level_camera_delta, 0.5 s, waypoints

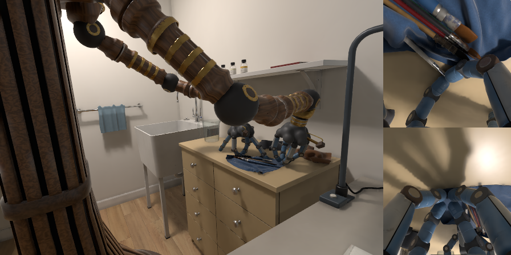R 388 325 821, -17 94 30, -94 -24 23, 11, tips 0 -15 179, 15 0 179, 0 16 179, -16 0 179. L 237 345 964, 1 100 0, -73 0 -68, 0, tips 0 9 163, 136 0 165, 0 -9 162, -137 0 165. Base. Camera 494, -1 18 98, 100 7 0

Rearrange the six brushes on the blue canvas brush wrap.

R499502500499500499507t500494503i500500500m500500500r500500500 L501494500500500500500t500497498i489500507m500504497r508500506 B501500500
